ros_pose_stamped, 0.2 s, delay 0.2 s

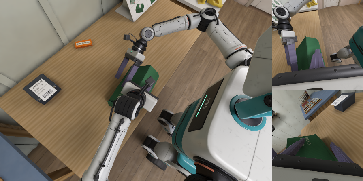R 498 15 129, -1 83 -56, 67 -41 -62, 116. L 352 -13 191, 0 -71 -70, -100 0 0, 0. Base. Camera 299 260 743, 15 -37 -92, -82 -56 9
right_pose: {position: {x: 0.4975, y: 0.0147, z: 0.1291}, orientation: {x: -0.823, y: -0.319, z: -0.165, w: 0.440}}
right_gripper: {position: 0.1163}
left_pose: {position: {x: 0.3520, y: -0.0131, z: 0.1909}, orientation: {x: 0.654, y: -0.651, z: 0.273, w: 0.272}}
left_gripper: {position: 0.0000}
base: {forward: 0.0000, left: 0.0000, turn_left: 0.000}

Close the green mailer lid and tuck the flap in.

right_pose: {position: {x: 0.4856, y: 0.0203, z: 0.1266}, orientation: {x: -0.817, y: -0.337, z: -0.157, w: 0.442}}
left_pose: {position: {x: 0.3424, y: -0.0139, z: 0.1781}, orientation: {x: 0.665, y: -0.640, z: 0.282, w: 0.261}}
base: {forward: -0.0002, left: 0.0000, turn_left: 0.000}
